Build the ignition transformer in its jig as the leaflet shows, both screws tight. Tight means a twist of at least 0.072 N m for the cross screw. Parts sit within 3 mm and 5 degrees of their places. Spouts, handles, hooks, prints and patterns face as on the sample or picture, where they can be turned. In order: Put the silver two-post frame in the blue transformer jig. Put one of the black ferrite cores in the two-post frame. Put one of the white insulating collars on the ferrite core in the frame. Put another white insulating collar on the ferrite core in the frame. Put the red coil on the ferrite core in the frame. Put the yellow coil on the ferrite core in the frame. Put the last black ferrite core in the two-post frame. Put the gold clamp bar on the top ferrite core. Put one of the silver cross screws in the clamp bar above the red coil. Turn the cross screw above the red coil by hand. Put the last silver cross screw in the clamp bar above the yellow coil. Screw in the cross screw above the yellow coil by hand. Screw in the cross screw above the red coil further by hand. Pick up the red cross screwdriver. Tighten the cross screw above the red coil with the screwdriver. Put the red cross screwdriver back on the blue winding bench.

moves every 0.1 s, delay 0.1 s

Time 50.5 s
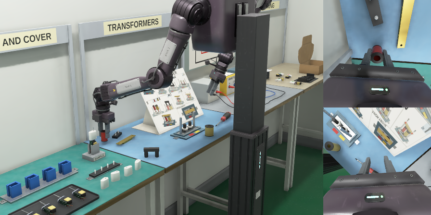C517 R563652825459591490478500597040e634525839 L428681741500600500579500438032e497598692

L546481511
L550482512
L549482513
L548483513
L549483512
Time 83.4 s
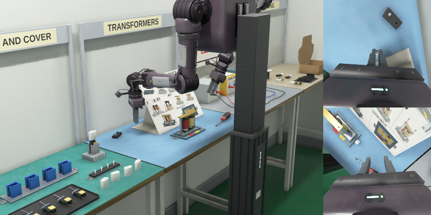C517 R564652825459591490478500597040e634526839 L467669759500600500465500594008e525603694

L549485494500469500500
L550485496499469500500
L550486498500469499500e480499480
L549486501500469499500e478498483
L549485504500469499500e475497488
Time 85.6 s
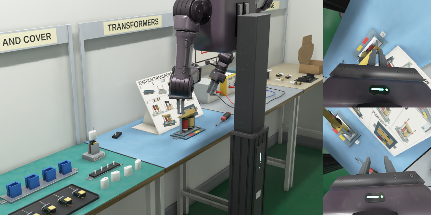C517 R564652825459591490478500597040e634526839 L521660760499600500400499503008e519603679

L501502499
hold
L500501498
L500502498
L500502499
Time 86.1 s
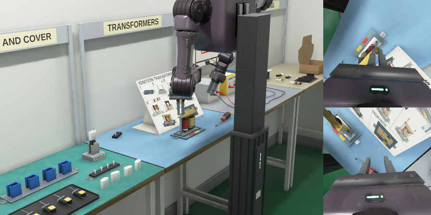C517 R564652825459591490478500597040e634526839 L521661760499600500400499503008e520603679

L500502499
hold
hold
hold
L500501499
L500503499
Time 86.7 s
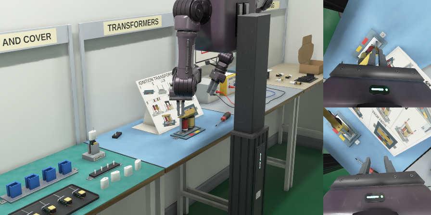C517 R564652825459591490478500597040e634526839 L521662760499600500400499503008e522603679

L501504499
L501504499500500500510
L500502499500500500508
hold
hold
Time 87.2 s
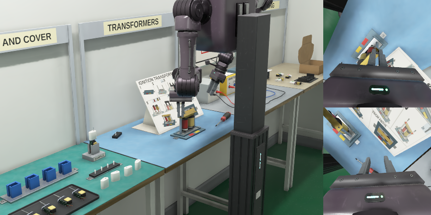C517 R564652825459591490478500597040e634526839 L521664760500600500400500503008e524603679

hold
hold
hold
L501498499
hold
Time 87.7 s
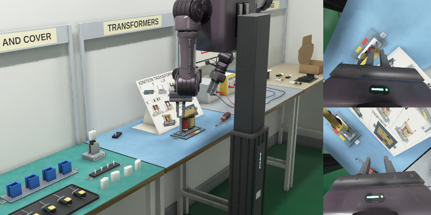C517 R564652825459591490478500597040e634526839 L521664760500600500400500503016e525603679

L500498499
hold
hold
L500500499
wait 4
L500500499500500499484
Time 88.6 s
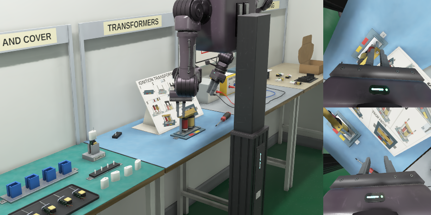C517 R564652825459591490478500597040e634526839 L521663760500600500400500503016e524603680

hold
hold
hold
hold
hold
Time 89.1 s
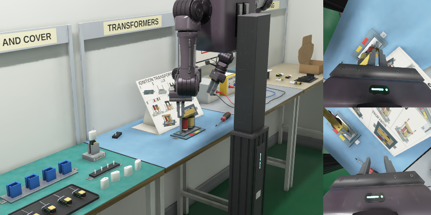C517 R564652825459591490478500597040e634526839 L521663760500600500400500503008e525603680

L500499499501504500500
L500499499501522500500
L500499499500542501500
L500499499500551500500
L500499499500553500500
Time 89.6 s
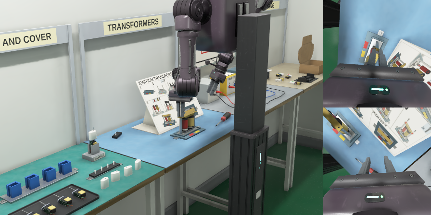C517 R564652825459591490478500597040e634526839 L521663760500600500411500545008e525603678

L500499498500553500500
L500499498500552500500
L500499498500553500500
L500499498500553500500
L500499498500553500500
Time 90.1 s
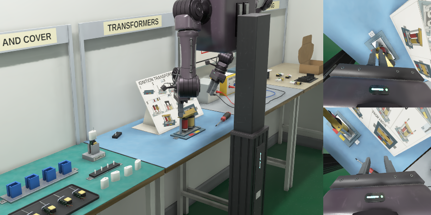C517 R564652825459591490478500597040e634526839 L521663761500600500491500600008e525602672

L500499498500552500500
L500499498500552500500
L500499498500553500500
L500499498500553500500
L500499498500552500500
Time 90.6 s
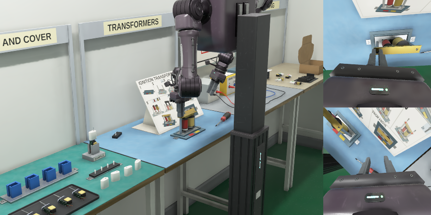C517 R564652825459591490478500597040e634526839 L521663761500600500579500561008e526601670

L500499498500552500500
L500499498500553500500
L500499499500553500500
L500499499500552500500
L500499499500552500500
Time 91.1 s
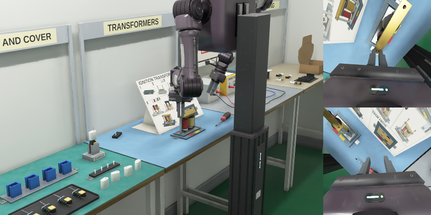C517 R564652825459591490478500597040e634526839 L521663760500600500594500465008e527602671

L500499499500553500500
L500499499500553500500
L500499499500552500500
L500499499500552501500
L500499499500553501500
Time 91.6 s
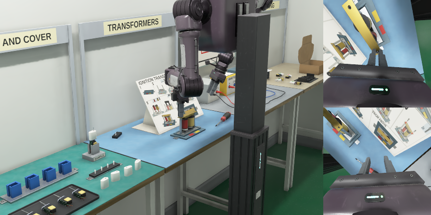C517 R564652825459591490478500597040e634526839 L521663760500600500521500402008e527602675

L500499499500553500500
L500499499500552500500
L500499499500553500500e500501506
L500499499500553500500e501501502
L500499498500553500500e501500501
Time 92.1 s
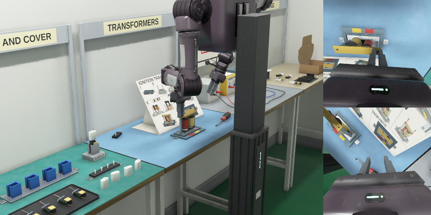C517 R563652825459591490478500597040e634526839 L521663761500600500428500430008e526603680

L500499498500553500500e501500500
L500499498500553500500e501500501
L501499498500549500510e502500501
L501499498500530500507
L501499498500511500500
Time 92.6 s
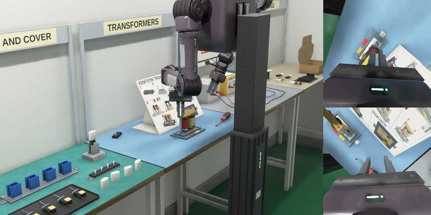C517 R564652825459591490478500597040e634526839 L521663760500600500401500517008e526603680

hold
L500500499
hold
hold
hold
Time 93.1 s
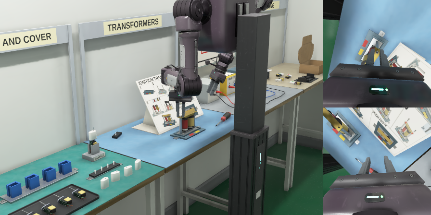C517 R564652825459591490478500597040e634526839 L521663760500600500402500521015e526603680

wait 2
L500495498500495500507
L498490498500488500500
L493486499500478500500
L486485499501469500500
L476492498501465500500
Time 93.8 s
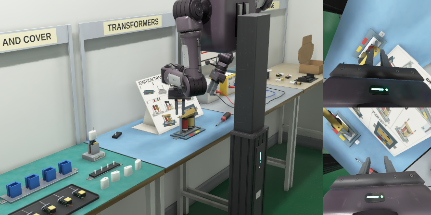C517 R564652825459591490478500597040e634526839 L519660760500600500400500502022e533603681

L468499498500464500500
L464504498500464500500
L462506498500464500500
L462506498500463501500
L463506498500463501500
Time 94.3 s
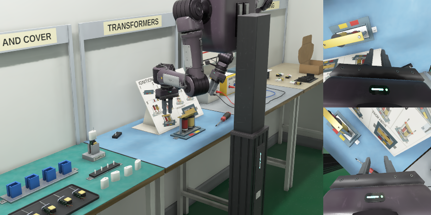C517 R563652825459591490478500597040e634526839 L502659760501600500421500438022e533603682

L462505498500464501500
L463506498501464500500
L463506498501464500500
L462506497500464501500
L462506498500464501500
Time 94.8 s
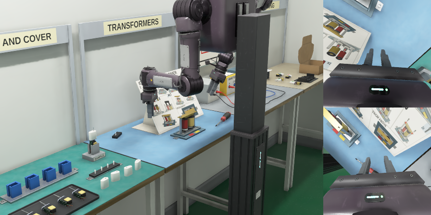C517 R564652825459591490478500597040e634526839 L481663760501600500480500402022e527603686

L462506498500463501500
L463506498500463500500
L463506498500464500500
L463506498500464501500
L463505498500464501500
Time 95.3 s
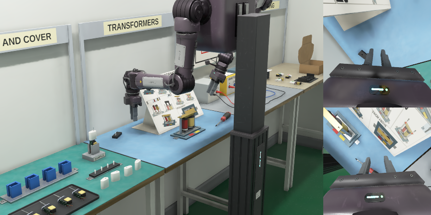C517 R563652825459591490478500597040e634526839 L460667760501600500549500413022e518603692

L462506497500464501500
L464508498500464501500
L472513498500466500500
L481518499500471500500e488494517
L490517498500481501500e494496513
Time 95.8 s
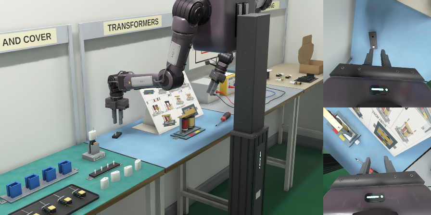C517 R563652825459591490478500597040e634526839 L441672759500600499593499464022e507600700

L497511498500490501500e497497506
L500506499500496501500
L501503499
L501501499501500500500
hold
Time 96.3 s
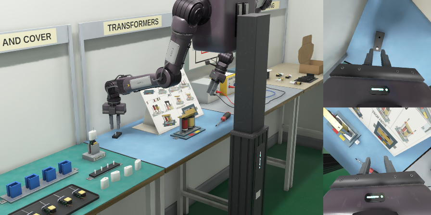C517 R564652825459591490478500597040e634526839 L438678759500600499599500483022e506599704

hold
hold
L501505498
L501511498
L501513498
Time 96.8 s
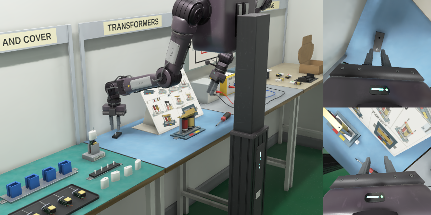C517 R564652825459591490478500597040e634526839 L438680759500600500599500483022e506599704

L500512499
L500508499
L500504499500500500478
hold
hold
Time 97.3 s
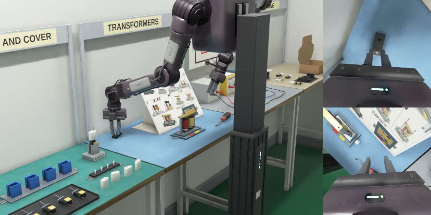C517 R563652825459591490478500597040e634526839 L438685759500600500599500483022e504598705

hold
hold
hold
hold
L500499499e495499497
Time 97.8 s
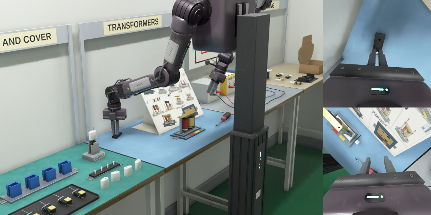C517 R563652825459591490478500597040e634526839 L438685759500600500599500483008e504598705

Le491498493
Le488498492
Le487497493
Le486496494
Le485495496
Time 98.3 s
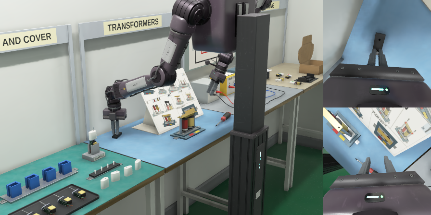C517 R563652825459591490478500597040e634526839 L438685759500600499599500483008e500597702

Le484494497
L500496499
L500491498
L502482499500494500500
L503472499500485500500
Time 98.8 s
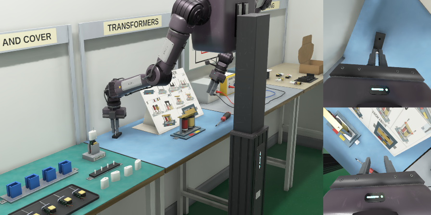C517 R563652825459591490478500597040e634526839 L438682759500600500599500484008e495596699

L508467499500476500500
L515466499500468500500
L523470499500464500500
L531476499500463500500
L540483499500462500500
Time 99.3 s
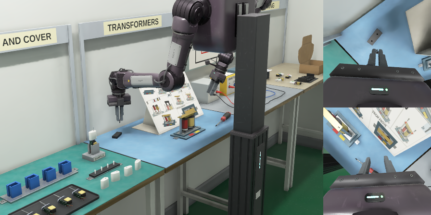C517 R564652825459591490478500597040e634526839 L446666759500600500593500538008e509601697

L546489499500462499500
L549493501500463499500
L550495503500463500500
L550495504500463500500
L550495505500463499500
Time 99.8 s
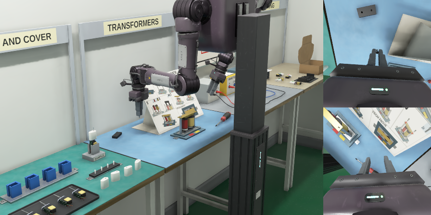C517 R564652825459591490478500597040e634526839 L472660760500600500545500589008e524603688

L549495507500463499500
L549495510500463500500
L548494512500463500500
L547494513500463500500
L547494516500462500500
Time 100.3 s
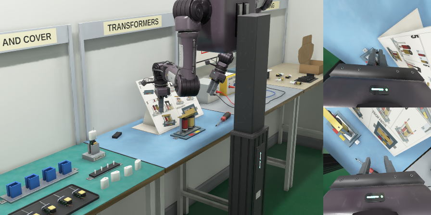C517 R564652825459591490478500597040e634526839 L499657766500600500476500597008e524603680

L547495517500462499500
L546494519501463499500
L547494521501463500500
L546494521500463500500
L544494521500464500500
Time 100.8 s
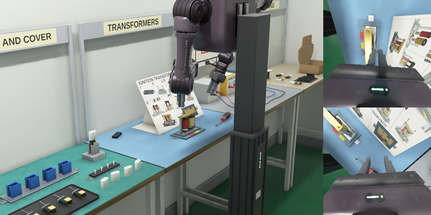C517 R564652825459591490478500597040e634526839 L525655777500600500418500558008e519603689

L536499518500469500500
L526507512500477500500
L515511506501487499500
L505511501501495499500
L500508499
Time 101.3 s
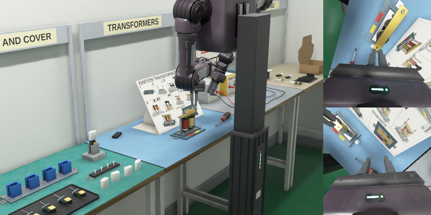C517 R564652825459591490478500597040e634526839 L539657784500600500402500518008e525602702

L500504498
L500502499
hold
hold
hold
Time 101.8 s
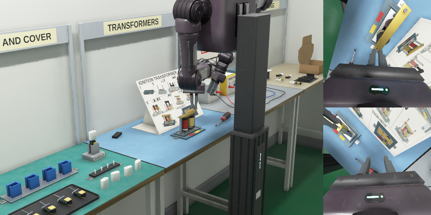C517 R563652825459591490478500597040e634526839 L539660784501600500402501518008e528602702

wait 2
L500500499500500501500
L499501499
L500502499
L500502499
L500502499e502500497
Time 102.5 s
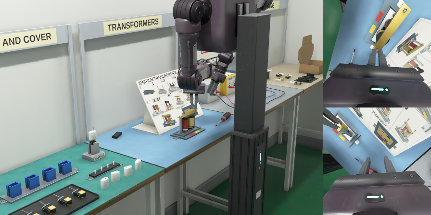C517 R564652825459591490478500597040e634526839 L539660784500600500402500518008e528602702

L500502498e501501496
L500502498e502501498
L500502499e502500499
L500501499
hold
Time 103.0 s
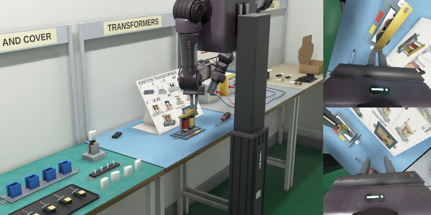C517 R564652825459591490478500597040e634526839 L539662784500600500402500518008e529602700

hold
L500501499
L500503499
L501504499
L501503499501500500510
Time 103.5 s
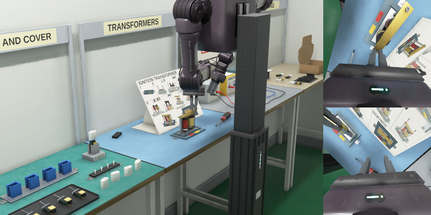C517 R564652825459591490478500597040e634526839 L539663784500600500402500518008e529602700

L500502499501500500508
hold
hold
L500500499500500500500
hold
